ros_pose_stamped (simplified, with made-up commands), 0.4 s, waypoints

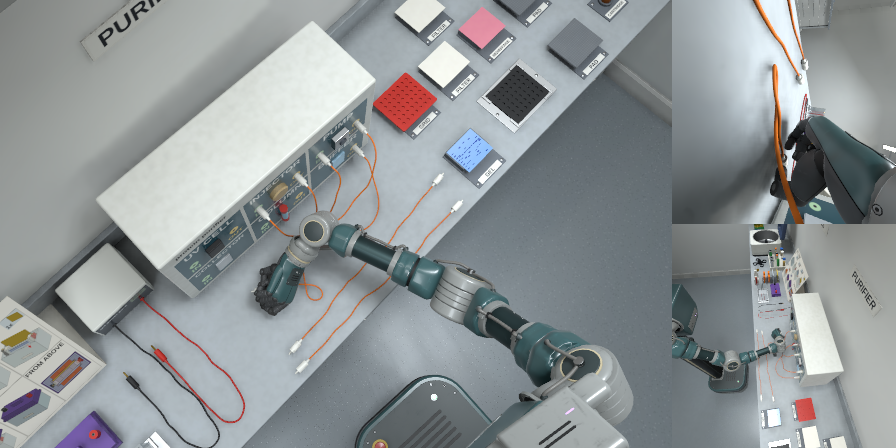R 599 108 5, 48 60 -64, -78 62 -1, 14, tips 17 26 106, 17 68 107, 6 43 74, -10 40 66, -21 39 60. Base. Camera 292 161 1483, 20 -19 -96, -66 -76 1
pose: {position: {x: 0.5990, y: 0.1075, z: 0.0055}, orientation: {x: -0.394, y: 0.815, z: 0.181, w: 0.384}}
gripper: {position: 0.0141}
thumb: {thumb_x: 0.0169, thumb_y: 0.0264, thumb_z: 0.1061}
index: {index_x: 0.0174, index_y: 0.0676, index_z: 0.1074}
middle: {middle_x: 0.0061, middle_y: 0.0434, middle_z: 0.0743}
ring: {ring_x: -0.0098, ring_y: 0.0403, ring_z: 0.0665}
little: {little_x: -0.0212, little_y: 0.0388, little_z: 0.0597}
base: {forward: 0.0000, left: 0.0000, turn_left: 0.000}

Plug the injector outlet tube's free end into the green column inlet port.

pose: {position: {x: 0.6002, y: 0.1067, z: 0.0049}, orientation: {x: -0.394, y: 0.815, z: 0.181, w: 0.384}}
gripper: {position: 0.0096}
thumb: {thumb_x: 0.0169, thumb_y: 0.0314, thumb_z: 0.1062}
index: {index_x: 0.0174, index_y: 0.0626, index_z: 0.1075}
middle: {middle_x: 0.0061, middle_y: 0.0435, middle_z: 0.0748}
ring: {ring_x: -0.0099, ring_y: 0.0399, ring_z: 0.0663}
little: {little_x: -0.0206, little_y: 0.0387, little_z: 0.0592}
